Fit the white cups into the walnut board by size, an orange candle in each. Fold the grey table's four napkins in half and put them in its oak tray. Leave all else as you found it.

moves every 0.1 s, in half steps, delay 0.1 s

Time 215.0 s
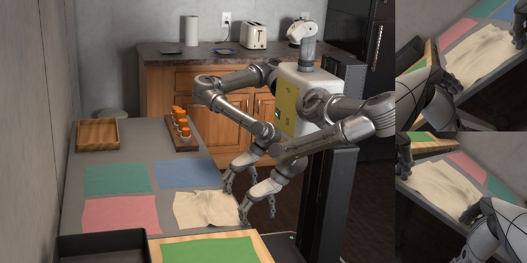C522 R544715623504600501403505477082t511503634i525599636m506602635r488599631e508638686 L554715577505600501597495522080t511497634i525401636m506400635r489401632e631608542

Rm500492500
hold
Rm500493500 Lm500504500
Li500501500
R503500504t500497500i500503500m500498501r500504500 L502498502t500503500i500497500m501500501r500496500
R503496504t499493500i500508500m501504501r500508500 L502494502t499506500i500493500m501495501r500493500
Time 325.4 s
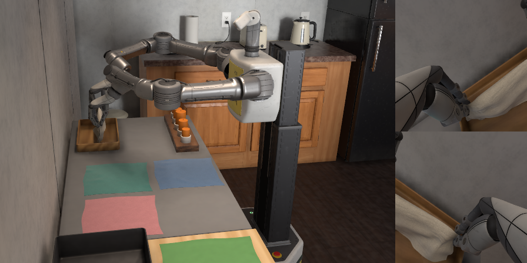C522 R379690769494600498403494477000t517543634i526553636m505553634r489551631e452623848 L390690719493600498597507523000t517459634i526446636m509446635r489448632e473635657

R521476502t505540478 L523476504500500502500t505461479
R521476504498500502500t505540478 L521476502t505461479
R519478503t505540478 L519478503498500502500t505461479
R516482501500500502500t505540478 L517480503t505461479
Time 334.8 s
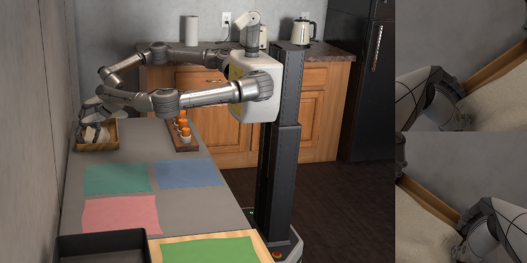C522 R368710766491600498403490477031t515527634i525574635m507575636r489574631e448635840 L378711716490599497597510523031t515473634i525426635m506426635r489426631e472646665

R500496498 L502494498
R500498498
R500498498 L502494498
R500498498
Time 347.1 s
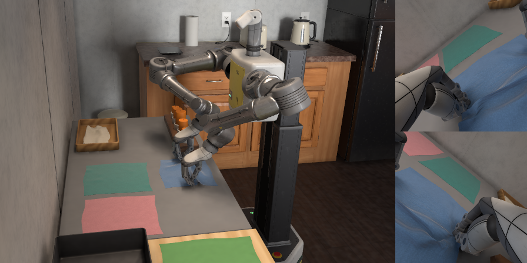C522 R486715685499600500403499477000t519552630i526558636m506556634r489552632e457637751 L497715637499600501597501523000t519449632i527444636m506451634r489448631e576614596

Rt503526485i493473487m500491495 Lt499502502
Rt503527485 Lt500498499i496510497m500501500
Rt503527485 Lt501484492i494518492m499505497
Rt503527484 Lt503471483i491526488m499509495
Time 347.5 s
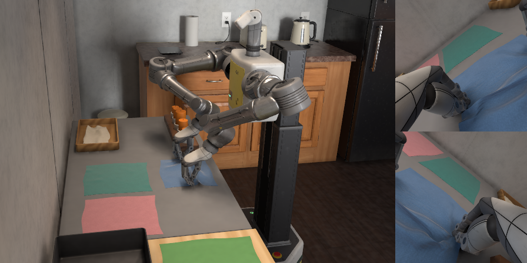C522 R486715685499600500403499477000t519552630i527557636m506556634r489552632e456636751 L496715637499600501597501522000t519448633i527443637m506451634r489448631e576614597

Rt503527484m499490495 Lt504469481i490528486m499510494
Rt503527484 Lt503471482i489526487m500507496
Rt503527484m500490495 Lt503472482
Rt503527484 Lt503472483
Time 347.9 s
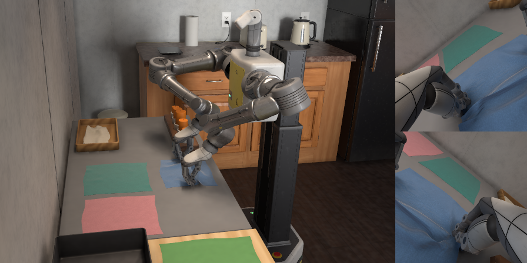C522 R486715685499600500403499477000t519552630i527557636m505555634r489552632e456636751 L496715637499600501597501523000t520444631i529444636m505458630r489448631e576614596

Rt503527484 Lt503472483
Rt503527484 Lt503472483
Rt503527484 Lt503473483
Rt503527484 Lt503473483
Rt503527484 Lt503473483
Rt503527484 Lt503473483
Rt503527484 Lt503473483
Rt503527484 Lt503473483
Rt503527484 Lt503473483
Rt503527484 Lt503473483
Rt503527484 Lt503473483
Rt503527484 Lt503473483
Rt503527484 Lt503473483
Rt503527484 Lt503473483
Rt503527484 Lt503473483
Rt503527484 Lt503473483
Rt503527484 Lt503473483
Rt503527484 Lt503473483
Rt503527484 Lt503473483
Rt503527484 Lt503473483
Rt503527484 Lt503473483
Rt503527484 Lt503473483
Rt503527484 Lt503473483
Rt503527484 Lt503473483
Rt503527484 Lt503473483
Rt503527484 Lt503473483
Rt503527484 Lt503473483
Rt503527484 Lt503473483
Rt503527484 Lt503473483
Rt503527484 Lt503473483
Rt503527484 Lt503473483
Rt503527484 Lt503473483
Rt503527484 Lt503473483
Rt503527484 Lt503473483
Rt503527484 Lt503473483
Rt503527484 Lt503473483
Rt503527484 Lt503473483
Rt503527484 Lt503473483
Rt503527484 Lt503473483
Rt503527484 Lt503473483
Rt503527484 Lt503473483
Rt503527484 Lt503473483
Rt503527484 Lt503473483
Rt503527484 Lt503473483
Rt503527484 Lt503473483
Rt503527484 Lt503473483
Rt503527484 Lt503473483
Rt503527484 Lt503473483
Rt503527484 Lt503473483
Rt503527484 Lt503473483
Rt503527484 Lt503473483
Rt503527484 Lt503473483
Rt503527484 Lt503473483
Rt503527484 Lt503473483
Rt503527484 Lt503473483
Rt503527484 Lt503473483
Rt503527484 Lt503473483
Rt503527484 Lt503473483
Rt503527484 Lt503473483
Rt503527484 Lt503473483
Rt503527484 Lt503473483
Rt503527484 Lt503473483
Rt503527484 Lt503473483
Rt503527484 Lt503473483
Rt503527484 Lt503473483
Rt503527484 Lt503473483
Rt503527484 Lt503473483
Rt503527484 Lt503473483
Rt503527484 Lt503473483
Rt503527484 Lt503473483
Rt503527484 Lt503473483
Rt503527484 Lt503473483
Rt503527484 Lt503473483
Rt503527484 Lt503473483
Rt503527484 Lt503473483
Rt503527484 Lt503473483
Rt503527484 Lt503473483
Rt503527484 Lt503473483
Rt503527484 Lt503473483
Rt503527484 Lt503473483
Rt503527484 Lt503473483
Rt503527484 Lt503473483
Rt503527484 Lt503473483
Rt503527484 Lt503473483
Rt503527484 Lt503473483
Rt503527484 Lt503473483
Rt503527484 Lt503473483
Rt503527484 Lt503473483
Rt503527484 Lt503473483
Rt503527484 Lt503473483
Rt503527484 Lt503473483
Rt503527484 Lt503473483
Rt503527484 Lt503473483
Rt503527484 Lt503473483
Rt503527484 Lt503473483
Rt503527484 Lt503473483
Rt503527484 Lt503473483
Rt503527484 Lt503473483
Rt503527484 Lt503473483
Rt503527484 Lt503473483
Rt503527484 Lt503473483
Rt503527484 Lt503473483
Rt503527484 Lt503473483
Rt503527484 Lt503473483
Rt503527484 Lt503473483
Rt503527484 Lt503473483
Rt503527484 Lt503473483
Rt503527484 Lt503473483
Rt503527484 Lt503473483
Rt503527484 Lt503473483
Rt503527484 Lt503473483
Rt503527484 Lt503473483
Rt503527484 Lt503473483
Rt503527484 Lt503473483
Rt503527484 Lt503473483
Rt503527484 Lt503473483
Rt503527484 Lt503473483
Rt503527484 Lt503473483
Rt503527484 Lt503473483
Rt503527484 Lt503473483
Rt503527484 Lt503473483
Rt503527484 Lt503473483
Rt503527484 Lt503473483
Rt503527484 Lt503473483
Rt503527484 Lt503473483
Rt503527484 Lt503473483
Rt503527484 Lt503473483
Rt503527484 Lt503473483
Rt503527484 Lt503473483
Rt503527484 Lt503473483
Rt503527484 Lt503473483
Rt503527484 Lt503473483
Rt503527484 Lt503473483
Rt503527484 Lt503473483
Rt503527484 Lt503473483
Rt503527484 Lt503473483
Rt503527484 Lt503473483
Rt503527484 Lt503473483
Rt503527484 Lt503473483
Rt503527484 Lt503473483
Rt503527484 Lt503473483
Rt503527484 Lt503473483
Rt503527484 Lt503473483
Rt503527484 Lt503473483
Rt503527484 Lt503473483
Rt503527484 Lt503473483
Rt503527484 Lt503473483
Rt503527484 Lt503473483
Rt503527484 Lt503473483
Rt503527484 Lt503473483
Rt503527484 Lt503473483
Rt503527484 Lt503473483
Rt503527484 Lt503473483
Rt503527484 Lt503473483
Rt503527484 Lt503473483
Rt503527484 Lt503473483
Rt503527484 Lt503473483
Rt503527484 Lt503473483
Rt503527484 Lt503473483
Rt503527484 Lt503473483
Rt503527484 Lt503473483
Rt503527484 Lt503473483
Rt503527484 Lt503473483
Rt503527484 Lt503473483
Rt503527484 Lt503473483
Rt503527484 Lt503473483
Rt503527484 Lt503473483
Rt503527484 Lt503473483
Rt503527484 Lt503473483
Rt503527484 Lt503473483
Rt503527484 Lt503473483
Rt503527484 Lt503473483
Rt503527484 Lt503473483
Rt503527484 Lt503473483
Rt503527484 Lt503473483
Rt503527484 Lt503473483
Rt503527484 Lt503473483
Rt503527484 Lt503473483
Rt503527484 Lt503473483
Rt503527484 Lt503473483
Rt503527484 Lt503473483
Rt503527484 Lt503473483
Rt503527484 Lt503473483
Rt503527484 Lt503473483
Rt503527484 Lt503473483
Rt503527484 Lt503473483
Rt503527484 Lt503473483
Rt503527484 Lt503473483
Rt503527484 Lt503473483
Rt503527484 Lt503473483
Rt503527484 Lt503473483
Rt503527484 Lt503473483
Rt503527484 Lt503473483
Rt503527484 Lt503473483
Rt503527484 Lt503473483
Rt503527484 Lt503473483
Rt503527484 Lt503473483
Rt503527484 Lt503473483
Rt503527484 Lt503473483
Rt503527484 Lt503473483
Rt503527484 Lt503473483
Rt503527484 Lt503473483
Rt503527484 Lt503473483
Rt503527484 Lt503473483
Rt503527484 Lt503473483
Rt503527484 Lt503473483
Rt503527484 Lt503473483
Rt503527484 Lt503473483
Rt503527484 Lt503473483
Rt503527484 Lt503473483
Rt503527484 Lt503473483
Rt503527484 Lt503473483
Rt503527484 Lt503473483
Rt503527484 Lt503473483
Rt503527484 Lt503473483
Rt503527484 Lt503473483
Rt503527484 Lt503473483
Rt503527484 Lt503473483
Rt503527484 Lt503473483
Rt503527484 Lt503473483
Rt503527484 Lt503473483
Rt503527484 Lt503473483
Rt503527484 Lt503473483
Rt503527484 Lt503473483
R500502502t503527484 L500498502t503473483
R500500502t503527484 L500494502t503473483
R500496502t503527484 L500490502t503473483
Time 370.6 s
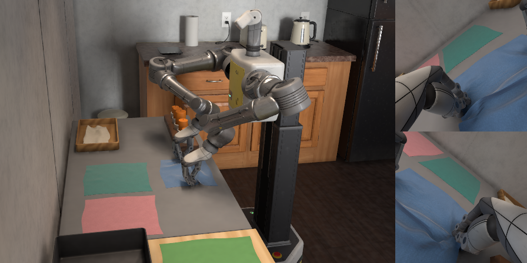C522 R486715685499600500403499477000t519552630i527557636m506555634r489552632e456636751 L496715637499600501597501523000t520443631i529443636m505459630r489448631e576614596

R500492502t503527484 L501484504t503473483
R500488502t503527484 L501480504t503473483
R500486502t503527484 L503480504t503473483
R502486502t503527484 L502482502t503473483
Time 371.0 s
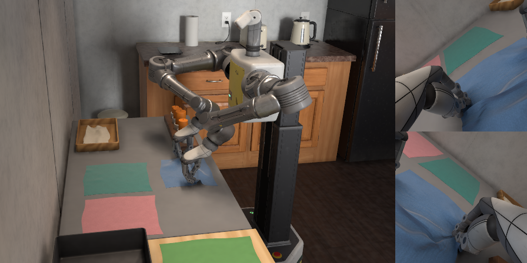C522 R486713685499600500403499477000t519552630i527557636m506555634r489552632e456635751 L496712637499600500597501523000t520443631i529443636m505460629r489448631e577613597

R502486502t503527484 L502482502t503473483
R500488502t503527484 L500482502t503473483
R501488504t503527484 L500484502t498511504i496502499m501486506r500496500
R501490504t503527484 L500488502t498512503i497501500
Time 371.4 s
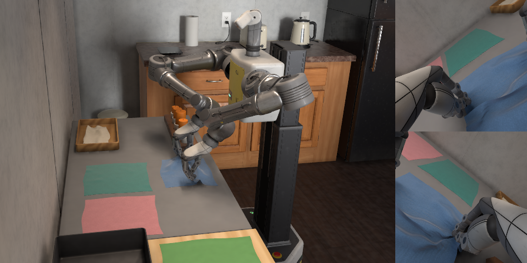C522 R486711685499600500403499477000t519552630i527557636m506555634r489552632e456634751 L496709637499600501597501523000t520443631i529443637m505459630r489448631e579610598

Rt503527484 L502490502
Rt503527484 Lt499506500i499504499m501495502
Rt503527484 Lt500503500i499505499
Rt503527484 Lm500496502
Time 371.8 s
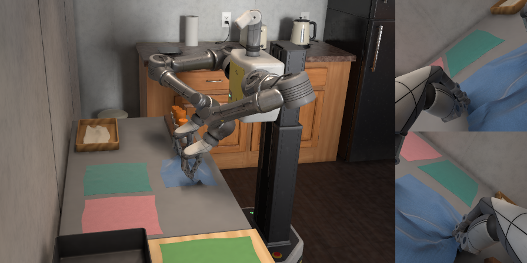C522 R486710685499600500403499477000t519552630i527557636m506555634r489552632e456633751 L496707637499600500597501523000t519450631i527442637m506450633r489444631e580609598

Rt503527484
Rt502525486i493477489m499493496r500501500 Lt499504501i500502499m500494502r500499501
R502498502t498505499i498495498m500509502r499517504 Lt496520504i501488502m501483505r499484504
Rt493468507i501526503m501532505r499541504 Lt493543504i503464502m501454506r500464505
R500496502t490443504i499551499m501558503r500552500 Lt491555501i502449499m500445502r500452500
Rt491444501i499548498 L501498504m499461498
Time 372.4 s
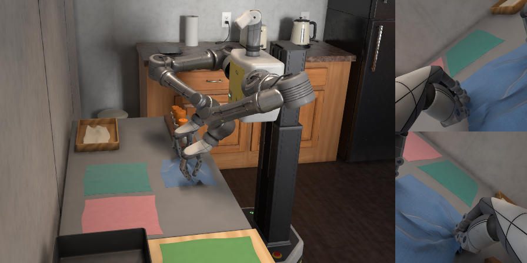C522 R486710685499600500403499477000t518549633i527562637m506565636r488570636e456633751 L496708637499600501597501523023t515469635i529429639m507430638r488428635e580609598

R502496502500500498500t495464496i497531495r501518497 L501498504500500498500t496524496i496478495m499481496r500482497
Rm500509498r500510497 Lt499509498i495492498m500492498r500489497
R500496502i499504499r500507498 L500496502500500498500r500493498
R501496504500500498500
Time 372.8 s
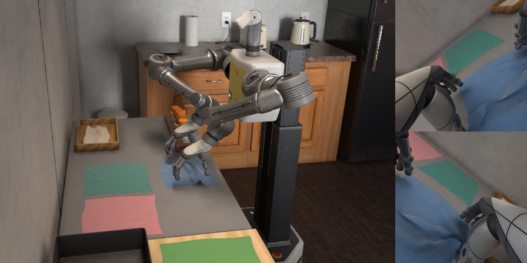C522 R486710685500600500403500477104t509491633i525612635m507611636r489608633e456633752 L496708637500600501597500523104t509511633i527388635m506390636r489391633e580609598

R503496504502500498500 L503496504500500498500
R502496502502500498500 L503498504502500498500t500499500i499501500
R502494502 L503498504502500498500
R500494502500500498500 L502496502
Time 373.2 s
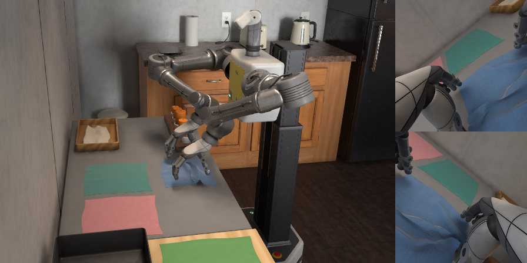C522 R486709685501600500403501477104t509490633i525613635m507613635r488613631e456632752 L496707637501600501597499522104t509511633i525387635m506388636r489387631e580609598

R501494504499500496500 L500496502499500496500
R501494504501500496500 L501496504
R502494502 L501496504499500496500
R502494502500500498500
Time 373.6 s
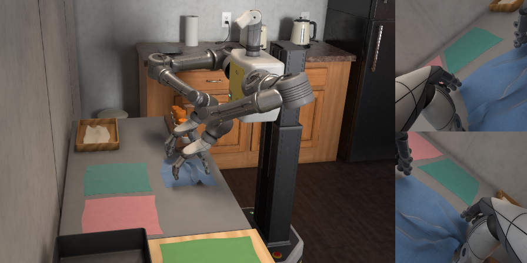C522 R486708685503600501403504477104t509490633i525613635m507613635r488613631e455632753 L497707637503600501597496523104t509510633i525388635m506388636r489387631e579610598

R502494502499500496500 L503496504502500498500
R500494502501500496500 L503496504502500498500
R500494502 L501496504501500496500
R500494502500500498500 L501496504
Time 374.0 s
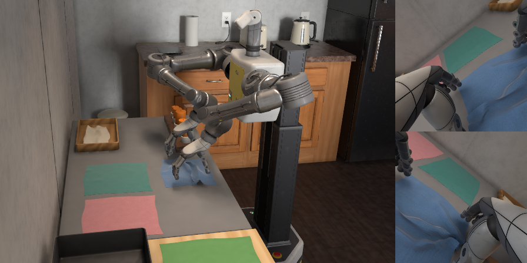C522 R487707685505600501403506477104t509490633i525613635m507613635r488613631e455632754 L497706637505600502597495522104t509510633i525388635m506388636r489387631e579609598

R502494502499500496500 L501496504500500498500
R503494504501500496500 L503496504499500496500
R503494504
R503496504502500498500 L502496502502500498500
